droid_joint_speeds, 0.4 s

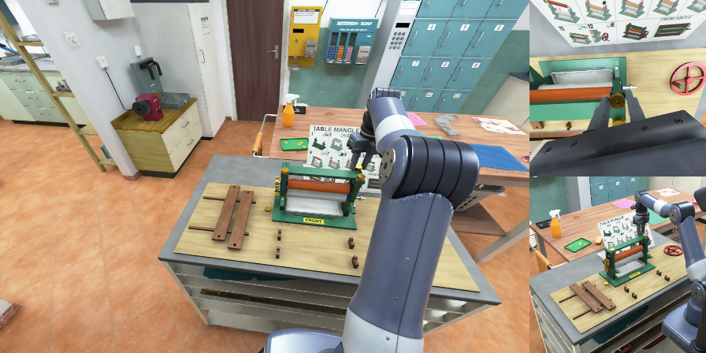R joints 9 42 46 0 91 157, 615 -84 227, 0 0 -100, 25 -97 0, 31. Torso joints 488. Base. Camera 25 165 662, 75 10 -66, 14 -99 0

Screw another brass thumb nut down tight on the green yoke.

[0.00, 0.00, 0.00, 0.00, 0.00, -2.02, 0.72, 0.000, 0.000, 0.000, 0.000]
